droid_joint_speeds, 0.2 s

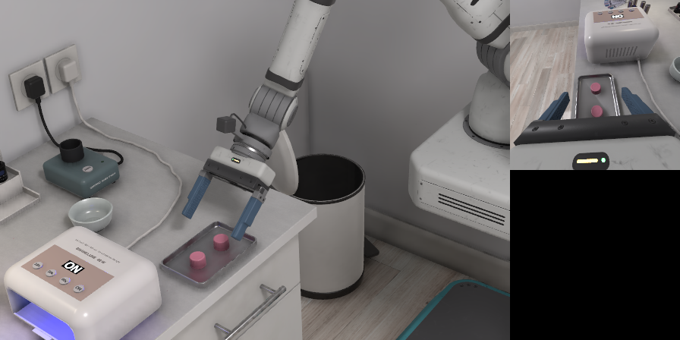R joints -53 38 119 125 35 24, 334 539 816, 0 79 -62, 100 0 0, 99. Torso joints 415. Camera -485 1364 1656, 55 -64 -54, -78 -63 -6

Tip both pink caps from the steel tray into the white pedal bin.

[0.00, 0.00, 0.00, -0.01, 0.00, 0.00, 0.00, 0.000]
